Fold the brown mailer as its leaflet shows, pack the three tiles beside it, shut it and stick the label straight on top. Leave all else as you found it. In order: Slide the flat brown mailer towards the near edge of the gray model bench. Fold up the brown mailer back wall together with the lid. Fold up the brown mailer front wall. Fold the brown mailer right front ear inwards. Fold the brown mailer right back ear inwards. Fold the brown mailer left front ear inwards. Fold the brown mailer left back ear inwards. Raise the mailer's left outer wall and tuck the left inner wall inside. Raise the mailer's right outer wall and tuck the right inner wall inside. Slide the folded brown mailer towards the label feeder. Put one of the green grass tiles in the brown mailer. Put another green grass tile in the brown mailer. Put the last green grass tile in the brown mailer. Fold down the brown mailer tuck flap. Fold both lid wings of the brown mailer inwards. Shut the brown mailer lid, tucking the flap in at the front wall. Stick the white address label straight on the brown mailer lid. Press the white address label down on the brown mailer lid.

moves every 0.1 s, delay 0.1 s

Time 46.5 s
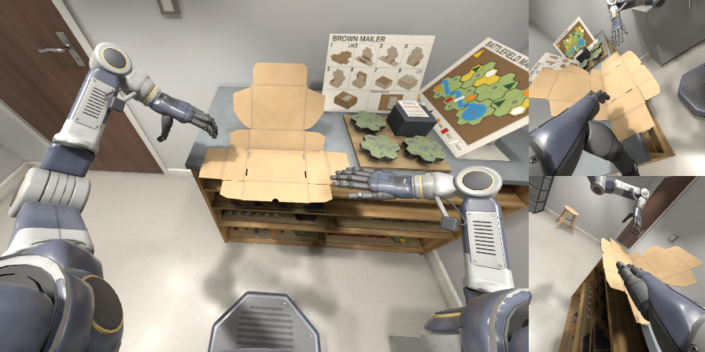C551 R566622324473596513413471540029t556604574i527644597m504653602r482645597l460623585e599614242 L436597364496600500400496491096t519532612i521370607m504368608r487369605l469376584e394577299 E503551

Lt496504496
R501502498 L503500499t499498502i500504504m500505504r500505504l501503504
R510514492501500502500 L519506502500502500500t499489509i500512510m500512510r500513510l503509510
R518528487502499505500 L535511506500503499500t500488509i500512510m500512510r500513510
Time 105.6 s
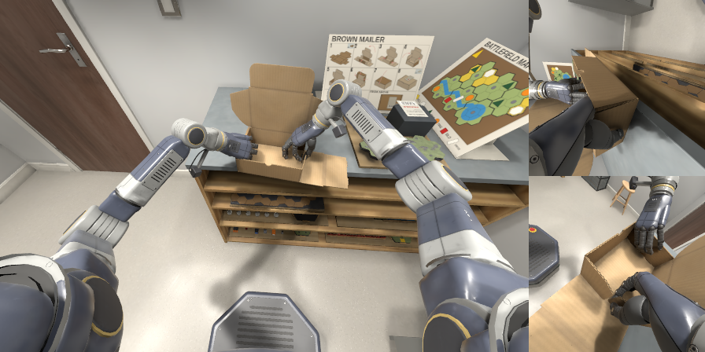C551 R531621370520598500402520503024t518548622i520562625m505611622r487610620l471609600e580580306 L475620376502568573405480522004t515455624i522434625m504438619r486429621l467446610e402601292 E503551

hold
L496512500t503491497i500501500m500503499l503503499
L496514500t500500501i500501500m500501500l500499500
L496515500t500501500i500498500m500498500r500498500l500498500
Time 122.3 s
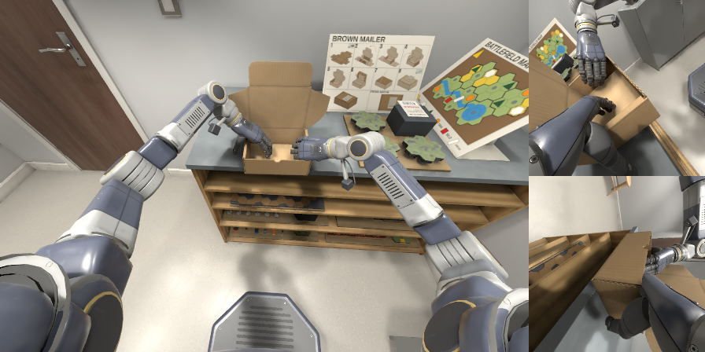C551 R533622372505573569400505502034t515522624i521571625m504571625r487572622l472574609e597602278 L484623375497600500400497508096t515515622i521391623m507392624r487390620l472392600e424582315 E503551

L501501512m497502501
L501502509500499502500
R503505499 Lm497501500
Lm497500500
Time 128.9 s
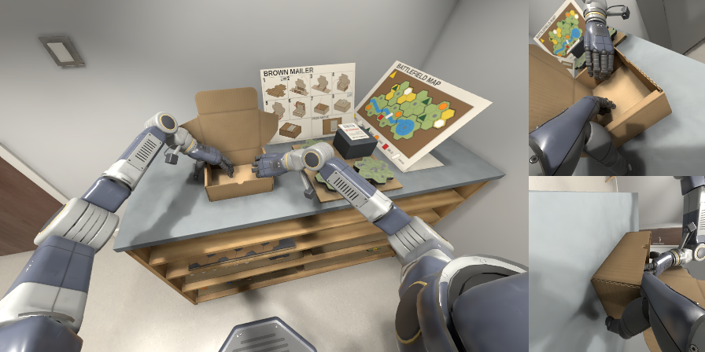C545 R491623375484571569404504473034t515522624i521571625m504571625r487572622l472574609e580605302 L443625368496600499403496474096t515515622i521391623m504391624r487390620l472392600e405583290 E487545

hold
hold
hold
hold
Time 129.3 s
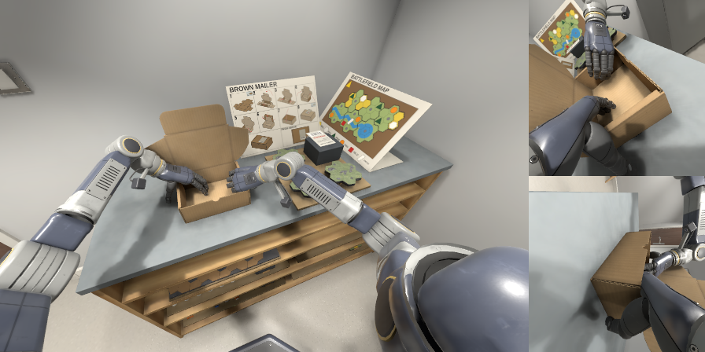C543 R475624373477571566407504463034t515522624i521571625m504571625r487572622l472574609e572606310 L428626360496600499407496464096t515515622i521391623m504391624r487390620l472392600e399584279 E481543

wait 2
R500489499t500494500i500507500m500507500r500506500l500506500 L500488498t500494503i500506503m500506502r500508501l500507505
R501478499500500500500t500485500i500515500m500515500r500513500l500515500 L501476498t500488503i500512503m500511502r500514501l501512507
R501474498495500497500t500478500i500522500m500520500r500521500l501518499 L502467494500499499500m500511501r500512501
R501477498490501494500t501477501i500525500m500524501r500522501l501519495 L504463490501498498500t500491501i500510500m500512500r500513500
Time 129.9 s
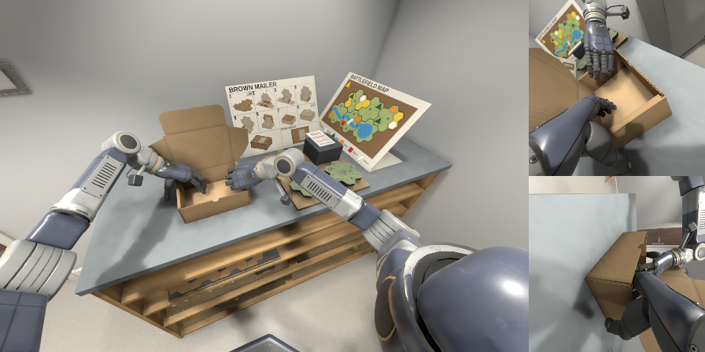C543 R475620373477571566407504463045t515517624i521577625m504577625r487577622l472580609e572603312 L428621360496600499407496464096t515510623i521397625m504396625r487397621l472398603e398582279 E481543

R500479498486501493500t500474496i500526496m500523499r500523498l500521490 L503461486501497498500t500487500i500511500m500512500r500513500l500508503
R501481498484501492500t500478493i500524491m500526493r500527492l500520488 L500461482501495497500t500488500i500511500m500512500r500512500l500510503e484492489
R503481499484501491500t504476488i500521488m500523489r500525488l499521485 L493465480502490496500t500489500i500512500m500512500r500512500l500509502e479496482
R505481499484502492500t502484491i500513491 L487470480503485495500t500489500i500511500m500512500r500512500l500512501
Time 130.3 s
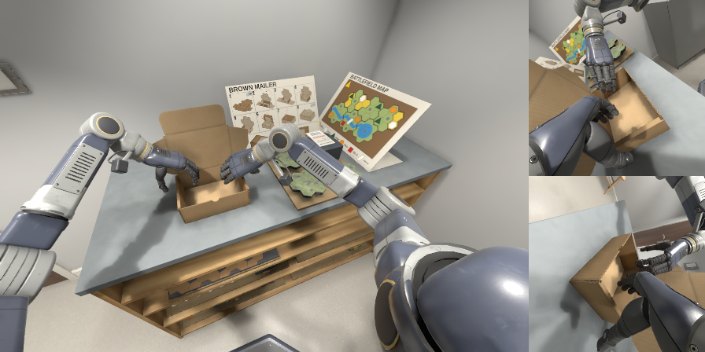C543 R476611372486585551407507463096t515486622i521609622m504607624r487607620l472606601e568591321 L429605355499600500409499459068t515495624i521412626m504412625r487413621l473409608e393578275 E481543

R512480501484503495500t499490494i500507495m500509494 L482474481503483494500t500489500i500511500m500512500r500512500l500513500
R519480504483505498500t499497497l499504496e496479508 L480477481503484495500t500490500i500512500m500512500r500511500l500512500
R525481507483506499500t499499499e499480506 L482481483503484496500t500490500i500505500m500505500r500505500l500505500
R529482507484507499500t499500500 L483484486503483496500t500492500i500506500m500505500r500504500l500505500
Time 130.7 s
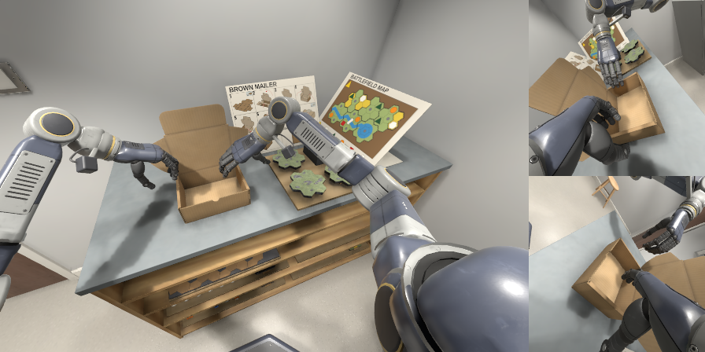C543 R482603372495596528406505465096t516470613i521622613m504623614r487624611l472618592e564580327 L422593347506600506422508439042t515483625i521425626m504426625r488427621l473424609e384580264 E481543

R534487504487508500500t499500500 L484487489503483497500t500497499i500503499
R540494501490510500500 L485489490503483498500t501489497i500510498m500506499
R546501498493511500500 L485490491504483498500t500497500i500502500m500501500
R550505495496512501500e533510481 L486490491504483498500t501489498i500505499m500502499e492503481
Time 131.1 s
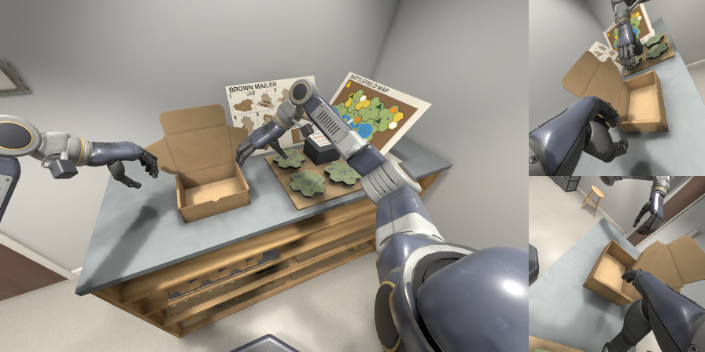C543 R497598373497600508403499477096t515470613i521622613m504624614r487624610l471619590e569577326 L415587342508599513441515421028t515475624i521432625m504432625r488431621l473429609e379583254 E481543

R551507494497512501500e534511478 L486490491504484498500t500503501i500498501m500499500
R551507494497512500500e530511477 L485490491504484498500t499504501i500497500
R550507494497512500500e527510477 L485490491504483497500i500496501
R546507495497511501500e523509478 L486491491503484498500
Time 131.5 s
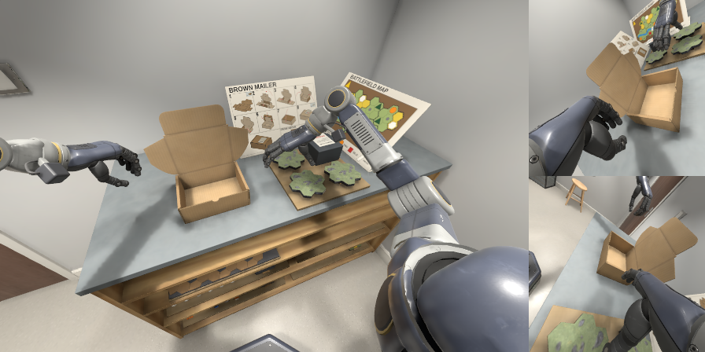C543 R519600371497600503400497495096t515470613i521622613m504624614r487624610l471619590e583583317 L407583339507598521464522410023t516472624i521434625m504432625r488431621l473429609e375585246 E481543

R529504496 L492494494502491499500t500501500
R510501498499502500500 L497498498501497500500
hold
hold
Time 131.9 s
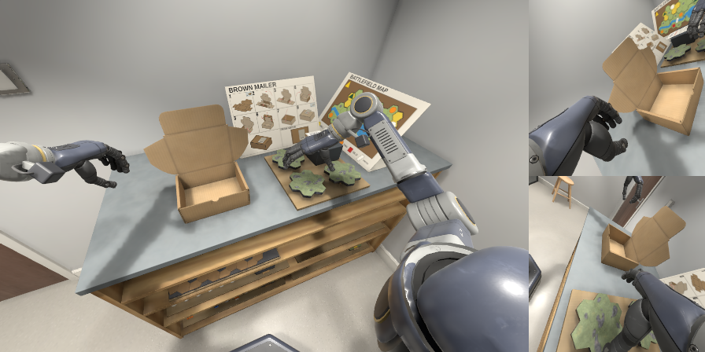C543 R532602370496600500400496506096t515470613i521622613m504624614r487624610l471619590e590585310 L403580337506597525478526406027t515475624i521431625m504432625r488431621l473429609e374586242 E480543

hold
hold
hold
hold
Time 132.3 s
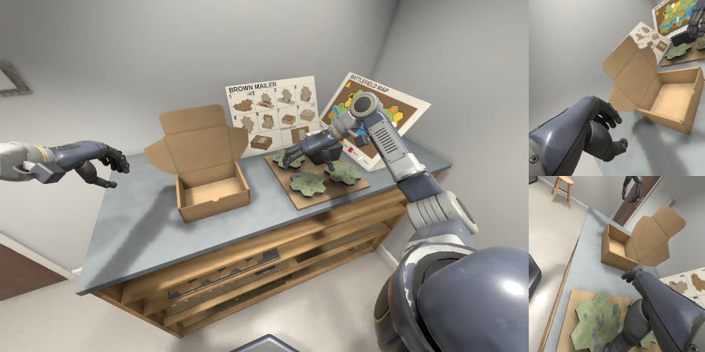C543 R532602370496600500400496506096t515470613i521622613m504624614r487624610l471619590e590585310 L404580337506597525478526406028t515475624i521431625m504432625r488431621l473429609e374586242 E481543

L500499499
hold
L501499498
hold
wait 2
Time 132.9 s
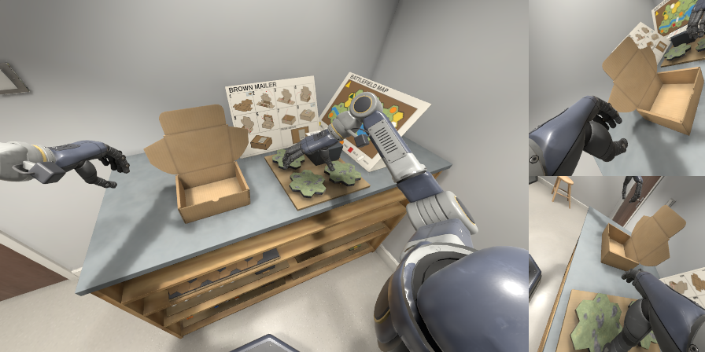C543 R532602370496600500400496506096t515470613i521622613m504624614r487624610l471619590e590585310 L404580337506597525478526406028t515475624i521431625m504432625r488431621l473429609e374586242 E481543

R501511499
R503523500
R504527500
R503526500
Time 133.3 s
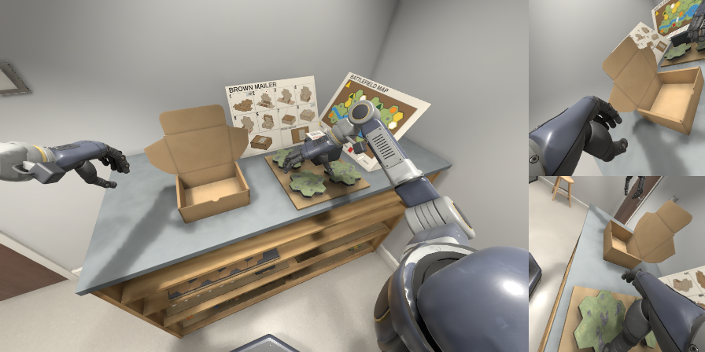C543 R533609371496600500400496506096t515470613i521622613m504624614r487624610l471619590e590588309 L404580337506597525478526406028t515475624i521431625m504432625r488431621l473429609e374586242 E481543

R502522500
R501518499e500506496
R500514499
R500511499
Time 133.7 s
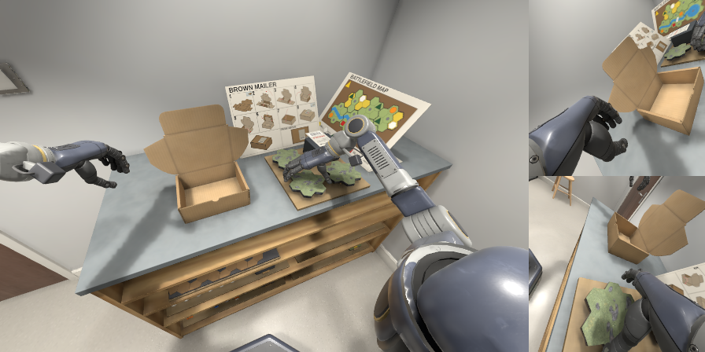C543 R533619371496600500400496506096t515470613i521622613m504624614r487624610l471619590e589593306 L404580337506597525478526406028t515475624i521431625m504432625r488431621l473429609e374586242 E481543

R500507499
hold
hold
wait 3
R500498498
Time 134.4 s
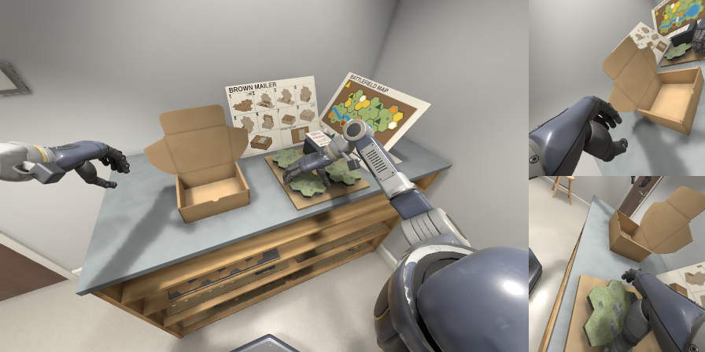C543 R533621371496600500400496506096t515470613i521622613m504624614r487624610l471619590e589594306 L404580337506597525478526406028t515475624i521431625m504432625r488431621l473429609e374586242 E481543

hold
R500499499
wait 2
Rt500506504i500492506m500491506r500492506l501492507
Rt500512507i500488508m500488508r500488508l501488510
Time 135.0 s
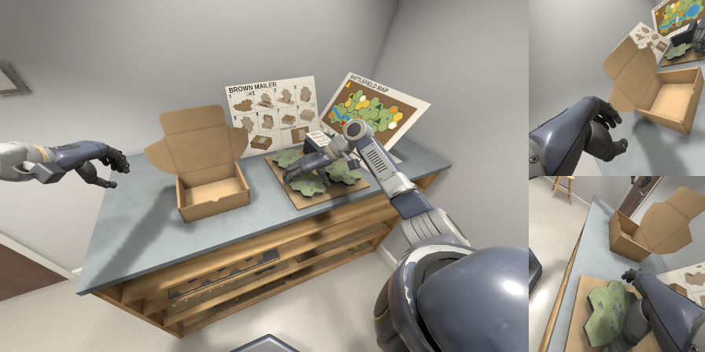C543 R533621371496600500400496506096t515470613i521622613m504624614r487624611l471619591e589594306 L404580337506597525478526406028t515475624i521431625m504432625r488431621l473429609e374586242 E481543

Ri500487508m500488508r500488508l500488509
Rt500508504i500487507m500488506r500488506l500489507
Rt500499500i500499500m500488504r500489504l500490506
Rt500492494i500500499m500489502r500489502l500495503
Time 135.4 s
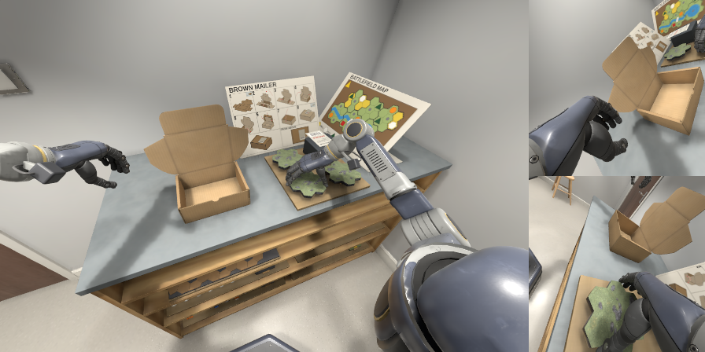C543 R533621371496600500400496506096t515479618i521613621m504608624r487609620l473601604e589594306 L404580337506597525478526406028t515475624i521431625m504432625r488431621l473429609e374586242 E481543

Rt500492495i500500499m500490501l500498501
Ri500501498m500494500r500494500
Rt500505502i500494502m500501500r500498500l500501500 L500499499
Rt500513506i500491503m500501500
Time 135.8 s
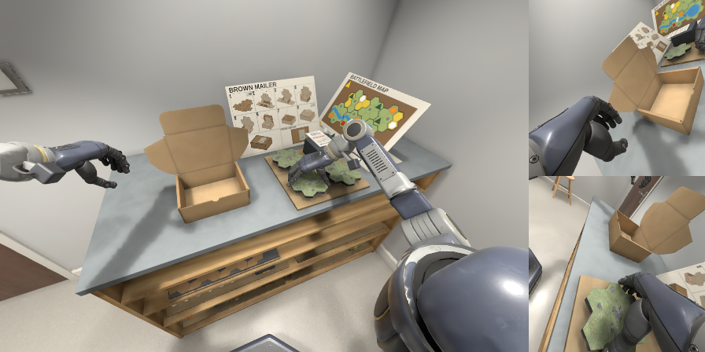C543 R533621371496600500400496506096t515471613i521610623m504597625r487599621l473597606e589594306 L404580337506597525478526406028t515475624i521431625m504432625r488431621l473429609e374586242 E481543

Rt500519508i500489504m500498501r500498501
Rt501514507i500493503m500498501
Rt501508504i500496501m500501500r500497501
Ri500495502m500501500
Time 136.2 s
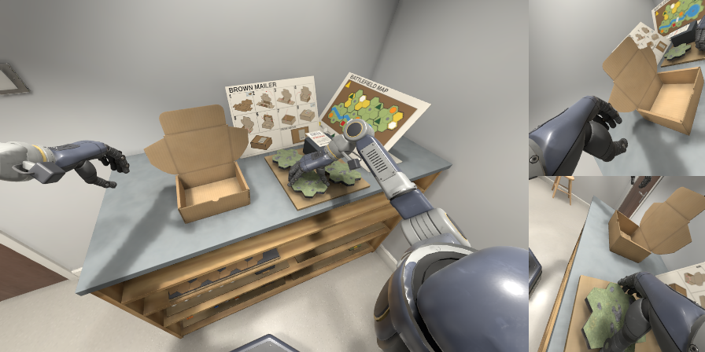C543 R533621371496600500400496506096t515475615i521608623m504597626r487599622l473597606e589594306 L404580337506597525478526406028t515475624i521431625m504432625r488431621l473429609e374586242 E481543

Rr500498500
hold
hold
hold
R500495499
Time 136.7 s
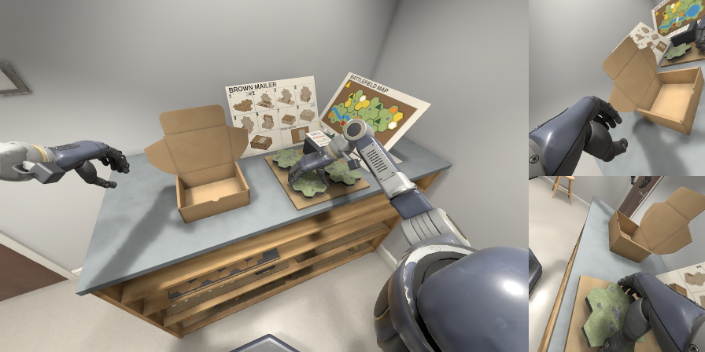C543 R533621371496600500400496506096t515475615i521607624m504598626r487598622l473597606e589594306 L404580337506597525478526406028t515475624i521431625m504432625r488431621l473429609e374586242 E481543

R500486499
R497476499t500503502i500496501
R493470499500499500500t500503502r500501500
R485469499500498500500t500503502i500499501
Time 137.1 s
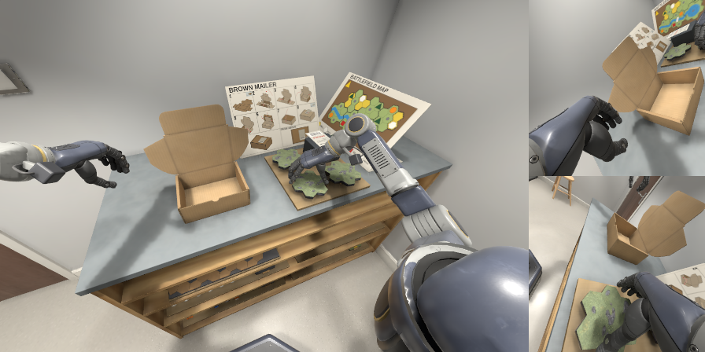C543 R533615371496600500400496506096t515481618i521602625m504598626r487597622l473597606e589592307 L404580337506597525478526406028t515475624i521431625m504432625r488431621l473429609e374586242 E481543

R475471499500497500500t500491495i500497500m500498499r500499500l499500500e492481517
R465478500500497500500t500496498i500494500
R457488500500496500500t500501502i500498500m500498500
R453495500500495500500t500507505
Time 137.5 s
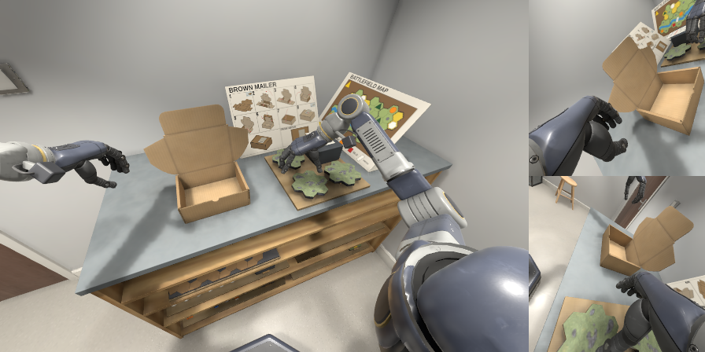C543 R522603371496600500400496502096t515477616i520598627m504597625r487597622l472596607e585585314 L404580337506597525478526406028t515475624i521431625m504432625r488431621l473429609e374586242 E481543

R454498500500495500500t500505503i501500499l500502499
R473499500501497500500t500504502
R493499499t500510503
Rt500514503i500499500
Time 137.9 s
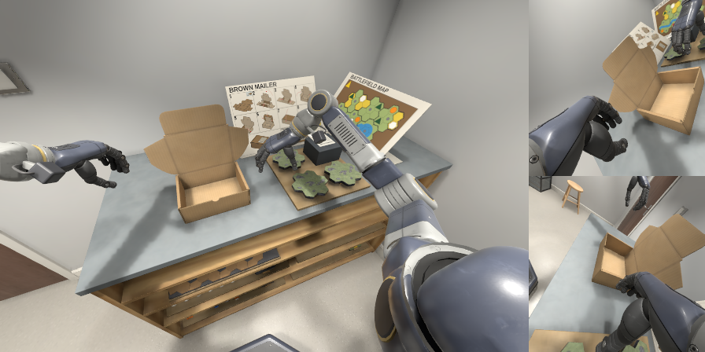C543 R505602371497600500400497495096t515483621i521597626m504596626r487597622l472595607e576583321 L404580337506597525478526406028t515475624i521431625m504432625r488431621l473429609e375586242 E481543

R501499499500500500500t500504501i500498500
R501500499t500507502i500496501m500498500
R516500498500502500500t500498500i500502499m500503498r500505499l499506497
R535500497500505500500t499489496i500516494m500514495r500513496l499516491
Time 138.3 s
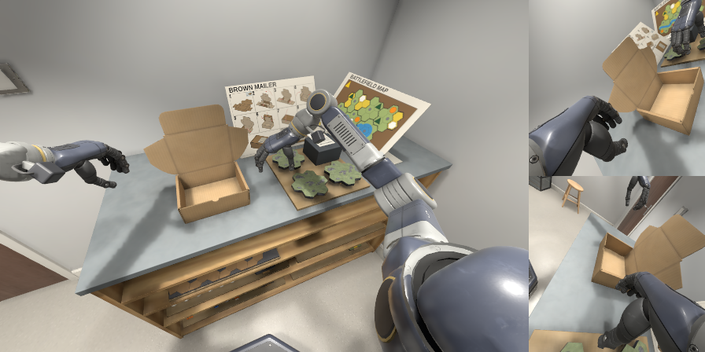C543 R505602371497600500400497495087t515493624i521594626m504596626r487597622l473595607e575583321 L404580337506597525478526406028t515475624i521431625m504432625r488431621l473429609e374586242 E480543

R546499497500506501500t499478490i500527488m500521493r500520493l499520487
R547499497500506501500t500478489m500523491r500522490l499520485e523504482
R546500497500506500500t501486492i500515493m500514494e522501482
R544500497500505499500t500494496i500506497m500509496r500508495l500505495e519501483
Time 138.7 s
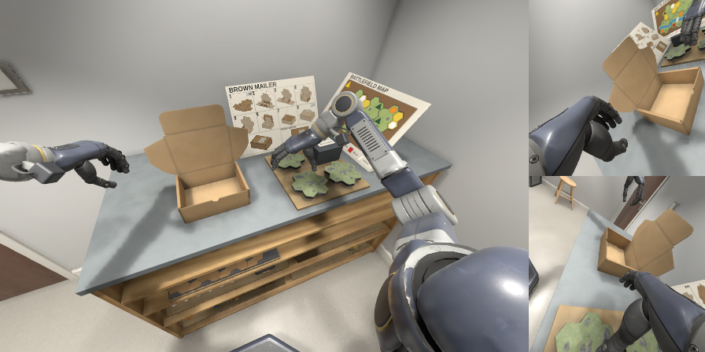C543 R522602370496600500400496504096t515476617i521617616m504615619r487616615l472614595e585586314 L404580337506597525478526406028t515475624i521431625m504432625r488431621l473429609e374586242 E481543

R529500497500503500500l500502498e511502489
R511500498
R501499499m500500499
hold
